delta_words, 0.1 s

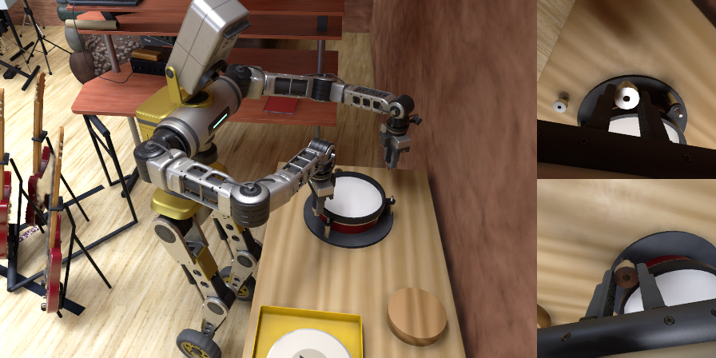R 117 914 915, 0 100 0, -27 0 96, 28. L 378 914 1119, 0 100 -1, 28 -1 -96, 29. Base. Camera 1060, -2 66 75, 100 3 0

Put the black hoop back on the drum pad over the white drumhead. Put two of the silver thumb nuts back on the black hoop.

R right 32 up 1 near 2 ccw 12 close 9 L left 2 up 1 near 28 ccw 23 close 11 B500500500
